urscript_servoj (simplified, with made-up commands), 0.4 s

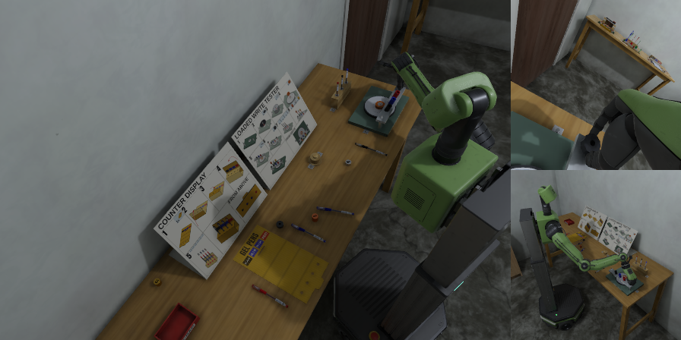R joints 34 38 71 -90 59, 548 -555 97, 0 0 -100, 23 -97 0, 12, tips 11 26 125, 19 62 126, 7 45 69, -10 41 61. Torso joints 689. Base. Camera -174 675 1294, 53 -29 -80, -60 -79 -11
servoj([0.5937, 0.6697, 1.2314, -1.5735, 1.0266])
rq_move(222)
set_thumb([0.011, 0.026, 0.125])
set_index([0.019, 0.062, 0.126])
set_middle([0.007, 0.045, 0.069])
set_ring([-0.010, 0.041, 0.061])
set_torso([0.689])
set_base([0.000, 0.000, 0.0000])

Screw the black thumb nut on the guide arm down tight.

servoj([0.5951, 0.6687, 1.2304, -1.5740, 1.0265])
rq_move(209)
set_thumb([0.017, 0.021, 0.124])
set_index([0.015, 0.067, 0.125])
set_base([0.000, 0.000, 0.0003])
